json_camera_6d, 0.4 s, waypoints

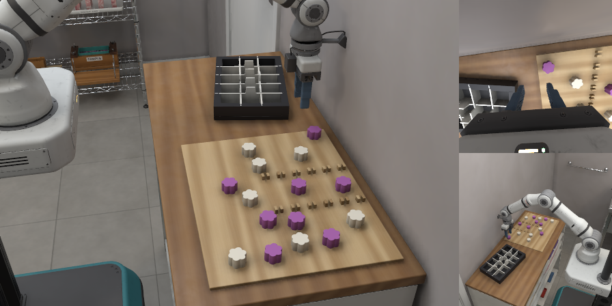R 174 -133 1273, 0 82 57, 15 57 -81, 46. Base. Camera 723, -1 -82 -57
{"arm": {"position": [0.174, -0.133, 1.273], "rotation": [0.989, -0.087, 0.119, 0.148, 0.568, -0.810], "gripper": 0.046}, "base": [0.000, 0.000, 0.000]}

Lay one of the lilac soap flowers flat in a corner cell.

{"arm": {"position": [0.206, -0.100, 1.257], "rotation": [0.983, -0.115, 0.143, 0.183, 0.565, -0.805], "gripper": 0.046}, "base": [0.000, 0.000, 0.000]}
